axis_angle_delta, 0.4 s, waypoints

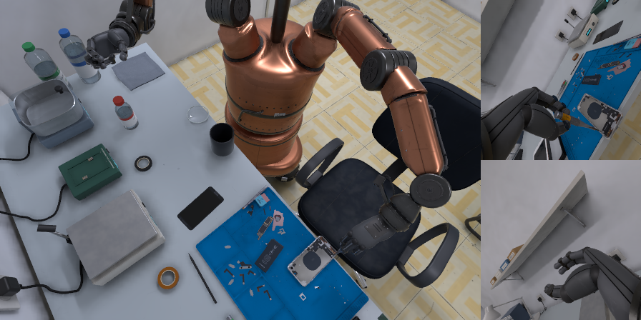R 464 -349 384, 79 60 15, 59 -80 12, 29, tips 13 18 105, 20 60 105, 5 60 105, -9 34 55. L 712 218 123, 22 -10 -97, -56 80 -21, 5, tips 7 -30 102, 18 -47 105, 5 -49 106, -8 -26 62. Camera 874 -42 793, -47 -3 -88, -13 99 3

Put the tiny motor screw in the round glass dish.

right position: 0.0 0.0 0.0; gripper: 3.0; thumb: -0.1 -0.1 0.0; index: 0.0 0.0 0.0; middle: 0.0 0.0 0.0; ring: 0.0 0.0 0.0
left position: 0.0 0.0 -0.3; rotation: -0.07 0.83 0.55 0.1; gripper: 0.0; thumb: 0.2 -0.6 -0.2; index: -0.1 0.4 -0.2; middle: 0.0 0.3 -0.1; ring: 0.0 0.0 0.0
